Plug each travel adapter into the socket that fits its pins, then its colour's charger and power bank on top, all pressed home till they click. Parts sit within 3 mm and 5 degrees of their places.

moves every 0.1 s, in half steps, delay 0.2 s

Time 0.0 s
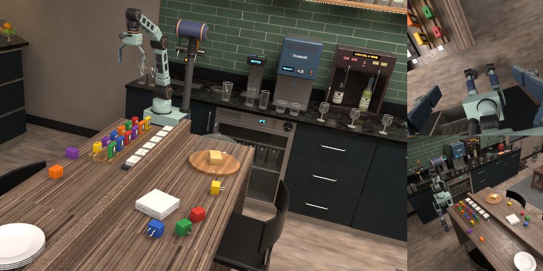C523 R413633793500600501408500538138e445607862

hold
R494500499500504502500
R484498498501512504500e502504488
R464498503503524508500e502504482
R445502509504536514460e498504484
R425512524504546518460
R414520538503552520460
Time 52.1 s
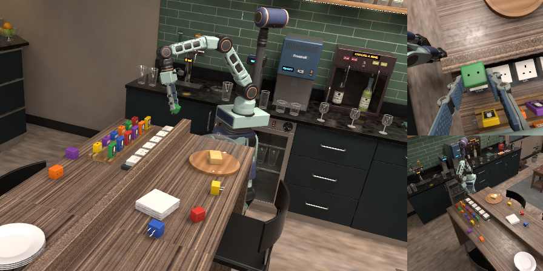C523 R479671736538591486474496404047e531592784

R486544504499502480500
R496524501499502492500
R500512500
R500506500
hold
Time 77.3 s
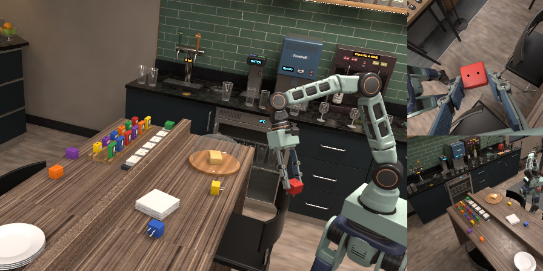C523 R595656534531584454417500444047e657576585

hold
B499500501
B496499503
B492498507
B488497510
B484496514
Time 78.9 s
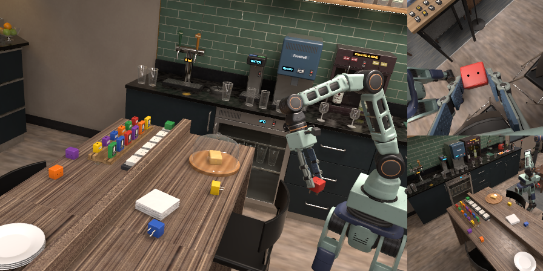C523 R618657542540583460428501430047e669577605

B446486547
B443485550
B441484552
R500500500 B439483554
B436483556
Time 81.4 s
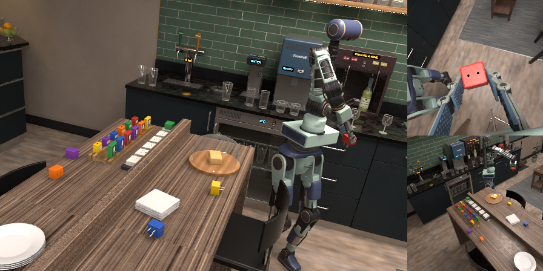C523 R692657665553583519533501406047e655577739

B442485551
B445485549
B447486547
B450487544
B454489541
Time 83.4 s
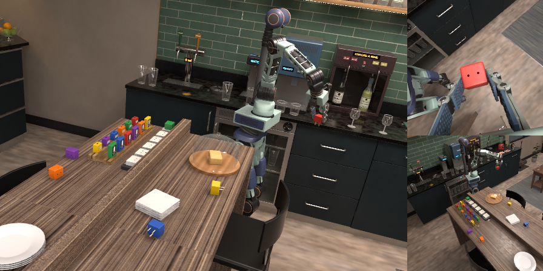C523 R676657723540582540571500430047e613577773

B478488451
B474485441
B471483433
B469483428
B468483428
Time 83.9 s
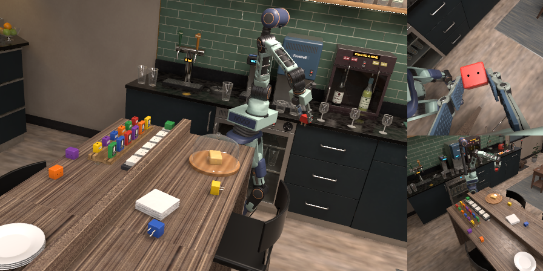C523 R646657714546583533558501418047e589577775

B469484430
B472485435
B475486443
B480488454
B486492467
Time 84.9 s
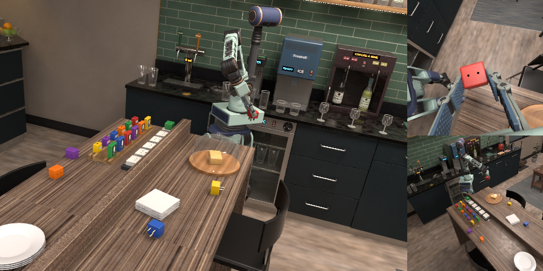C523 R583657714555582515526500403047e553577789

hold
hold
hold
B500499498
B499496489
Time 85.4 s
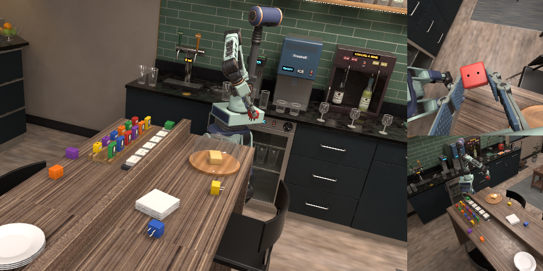C523 R583657714554582515526500403047e553577789

B497490476
B495484462
B494478450
B493475440
B491472432
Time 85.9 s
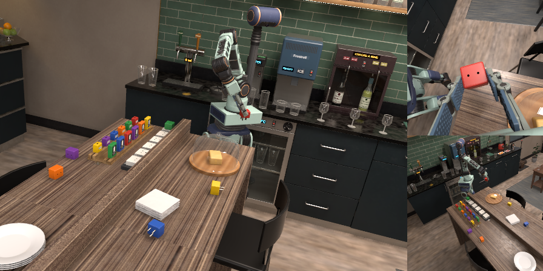C523 R564657713556583509515500401047e543577790

B490470428
B490470428
B491471428
B492473433
B492475440
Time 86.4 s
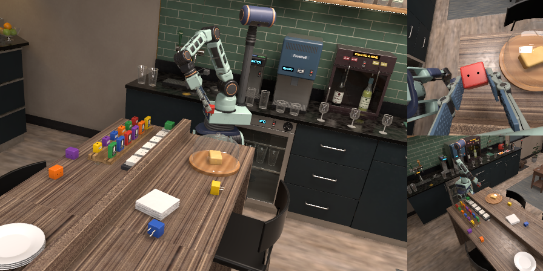C523 R521657718557582495491500400047e522577797

B493479450
B495484462
B498490476
B499496489
hold
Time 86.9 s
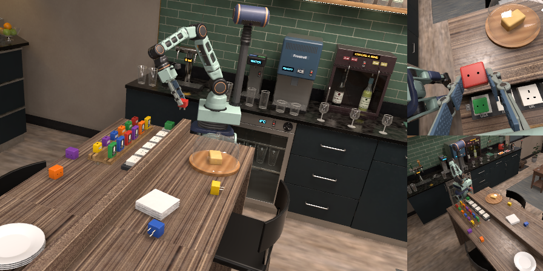C523 R489657729555582484472500404047e503577808

hold
hold
hold
hold
hold
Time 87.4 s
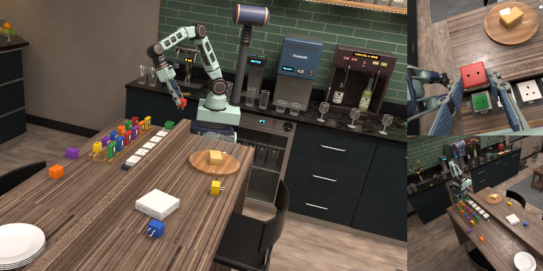C523 R488657730554583484471500404047e502577809

R493496491
R485494480
R473498463
R461504447
R451516434
R448528428
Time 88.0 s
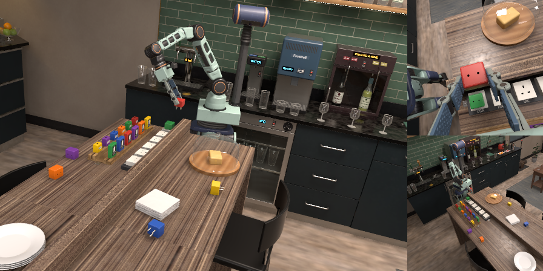C523 R483656724554583485471501404047e495582803

R448540430
R449550432498502500500
R454560440
R461566447
R468570458
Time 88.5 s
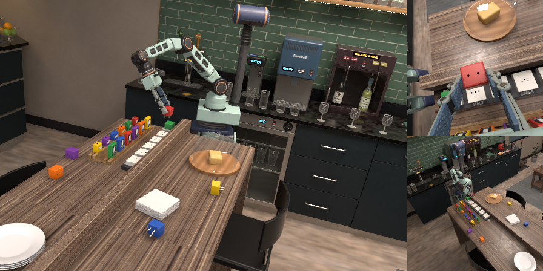C523 R470667705555582485472501404047e481602786

R476566469
R485552482
R493536491
R497520496
R500512498
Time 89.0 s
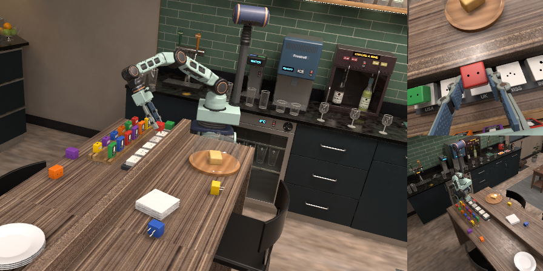C523 R463683697555582484471501404047e477614778

hold
hold
hold
hold
R498508502
R498516502
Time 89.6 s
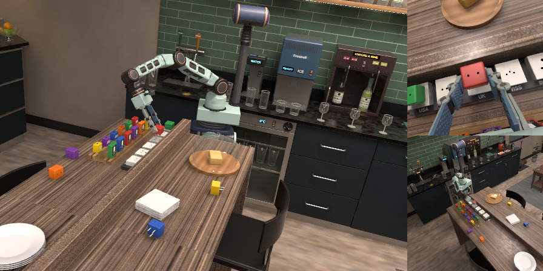C523 R463686696554582484471501404047e477615778

R498516502
R500512502
R500510500
R500508500
R500508500
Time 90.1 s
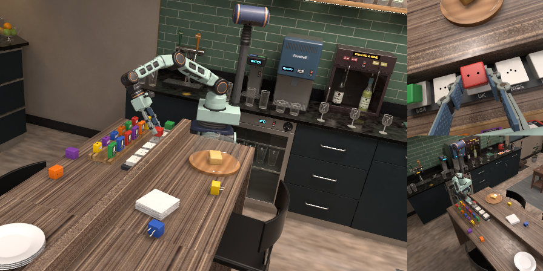C523 R463689697554582484471501404047e476616778

R500506500
R498508500
R498508500
R500506500
hold
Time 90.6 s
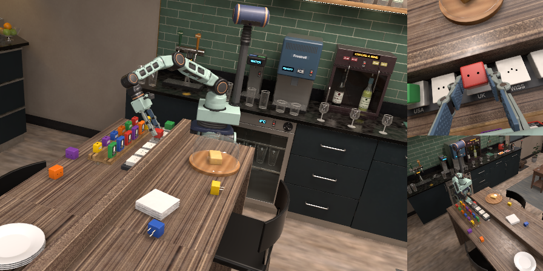C523 R463691697554582484471501404047e476616778

hold
R500508500
R500512500
R500520500
R500528500500500502500
R500532500
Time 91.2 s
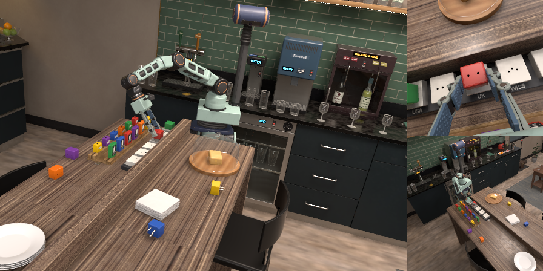C523 R463692697554582484471500404047e476617778

R500538500503498504500
R500540498
R500540500503498506500
R500542500
R500540500
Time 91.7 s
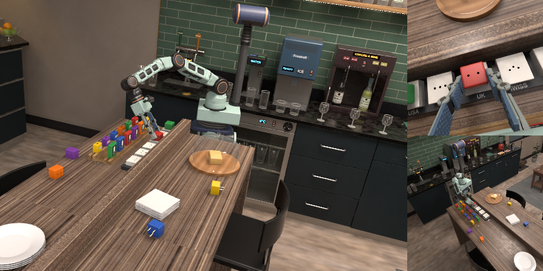C523 R463695697554582483471500404047e475618777

R500536500
R500528500504500503500
R500518500
R500506500504500501500
R500498500
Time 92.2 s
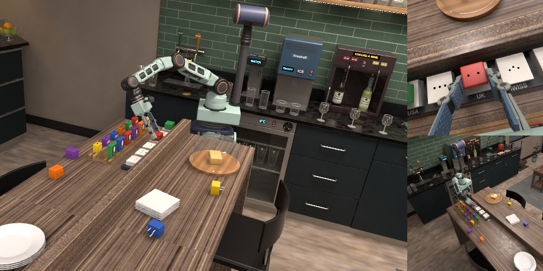C523 R463695697554582483471499404047e475618778

R500494500502500500500
R500492500
hold
hold
R500492500500500500514
hold
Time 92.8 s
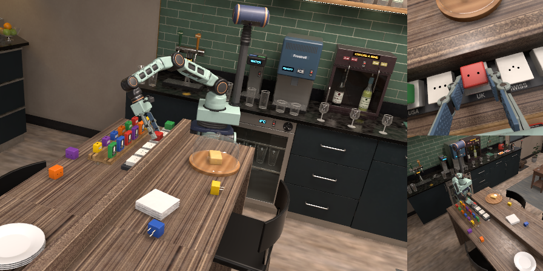C523 R463695697554582483470500404047e475617778

hold
R500504500502498500500
hold
hold
R500502502
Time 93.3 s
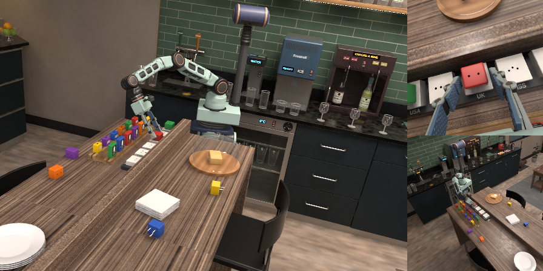C523 R463693696554582484471500404061e476617778

hold
hold
R498490500
R496476501500502500500
R496456503502506502500
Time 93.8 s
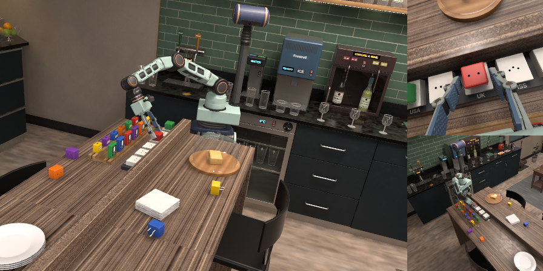C523 R463694697554582484471501404061e475617778

R495442507506510503513
R495430509513520506500
R497426510519532509500
R500434516524542511500
R501442520526550513500
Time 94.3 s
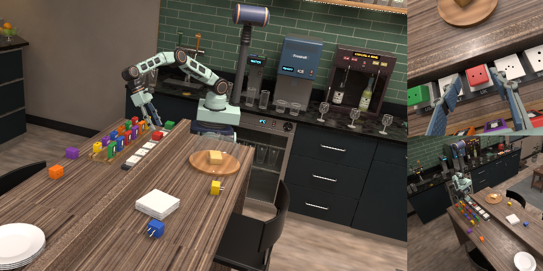C523 R461681698550585484462505407068e479610779

R499452522524552515500
R499458522522552515500
R499464524520554515500
R499468524518556514500
R500470526516556514500
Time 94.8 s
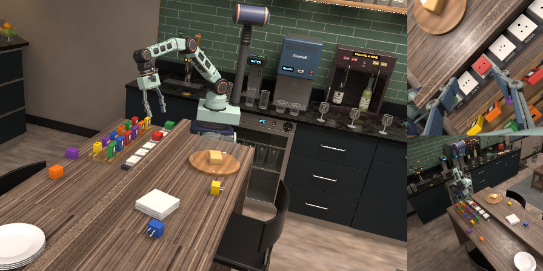C523 R461666703531594485424515436074e492592784

R500472526514556516500
R501474524510556517500
R501474524508556515500
R500476526506556515500
R500480526502556516500
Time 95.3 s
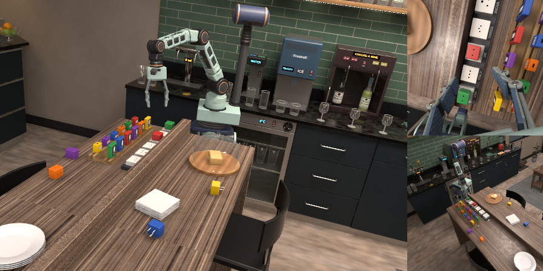C523 R461658710509599487401507486074e507580790

R500480526500558518500
R500480526498558518500
R499484524496556517500
R499486524492556517500
R499486524491556519500
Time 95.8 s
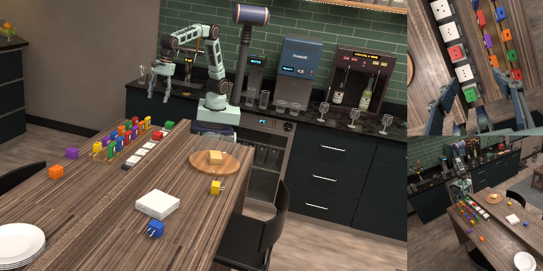C523 R460651718484598490411490544074e523571797

R501486524489556520500
R499490524486554518500
R499492524484554518500
R499494520480554519500
R498496516479552521500
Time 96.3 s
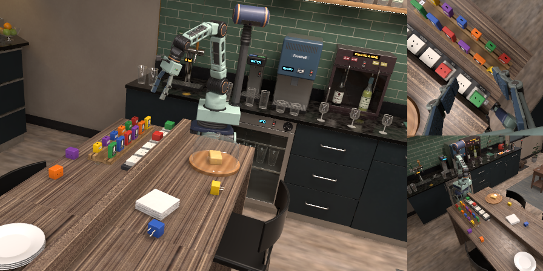C523 R460648725463593494448485584074e533568804

R498502514478548519500
R500506512480542517500
R500506512485530512500
R501504510491520507500
R501504506495510505500
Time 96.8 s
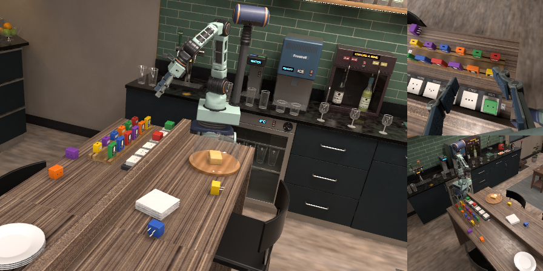C523 R460648729445583497491497600074e537567808

R500502502
hold
hold
B500501501
B501504506
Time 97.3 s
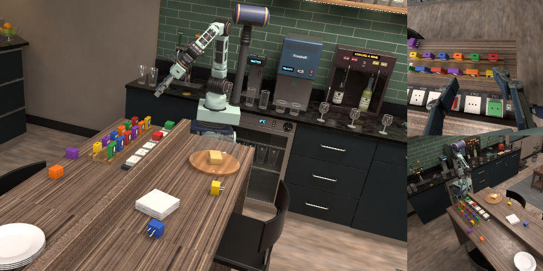C523 R460648730442582498497500600074e537566808

B502509516
B503515528
B503521539
B504526547
B505530554
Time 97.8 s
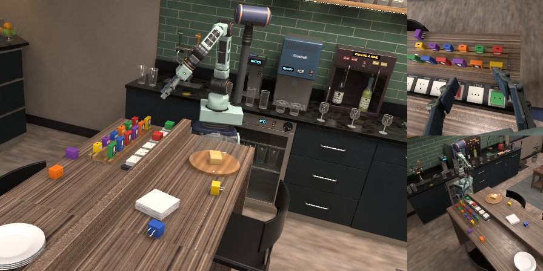C523 R474649722443582494489500599074e545566806

B505533560
B505535564
B505535564
B505534561
B505532559
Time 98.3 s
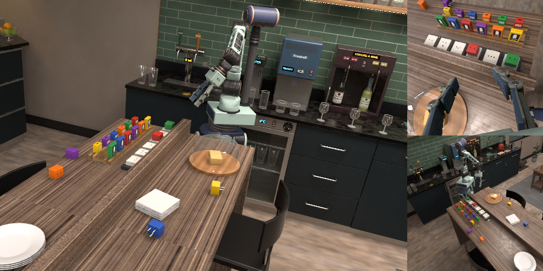C523 R519648706445582481467500594074e568566804

B505529554
B504525546
B503519535
B503514525
B502507514
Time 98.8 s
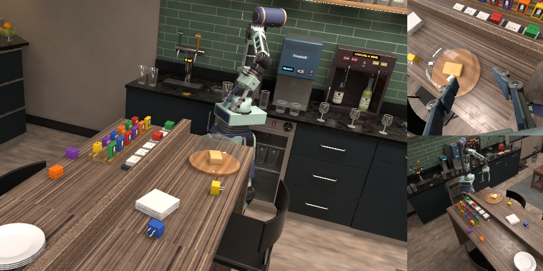C523 R557648701450581471450500586074e588566806

B501503505
B504504500
B509508499
B515514499
B519519500
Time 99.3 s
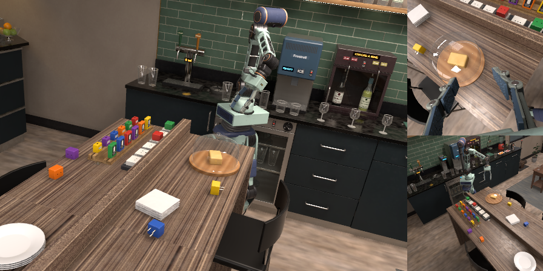C523 R563648701451582470448500585074e591566807

B523524500
B527527500
B531530500
B533532500
B535535500
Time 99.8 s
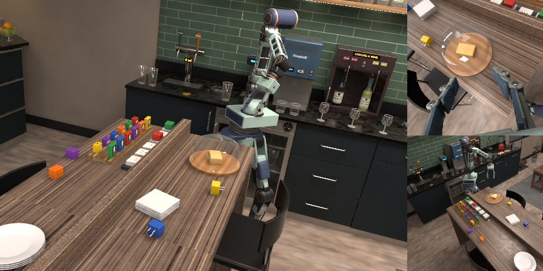C523 R580648695451582470448500585074e606566802

B536536499
B537537499
B537537500
B536536500
B534534500
